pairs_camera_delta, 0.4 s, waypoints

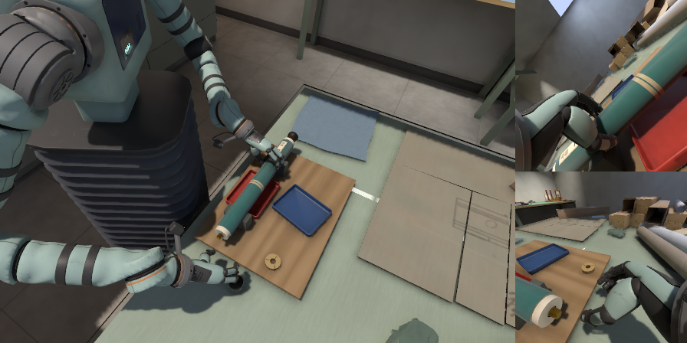R -81 211 706, 22 -4 98, 86 48 -18, 50, tips 13 8 104, 18 70 105, 3 70 105. L 38 -19 893, 34 73 59, -80 -11 59, 39, tips 12 -13 104, 17 -64 105, 3 -65 105. Base. Camera 753, 3 -63 -78

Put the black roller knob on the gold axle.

R: position x=+23 y=+21 z=-20 rotation rx=-24.2 ry=-9.4 rz=-1.8 grip=+1 thumb thumb_x=-1 thumb_y=+0 thumb_z=+0 index index_x=+0 index_y=+0 index_z=+0 middle middle_x=+0 middle_y=+0 middle_z=+0 | L: position x=+0 y=+0 z=+0 grip=-15 thumb thumb_x=+5 thumb_y=-39 thumb_z=-15 index index_x=+0 index_y=+27 index_z=-8 middle middle_x=+1 middle_y=+15 middle_z=-5 | base forward=+0 left=+0 turn_left=+0.0
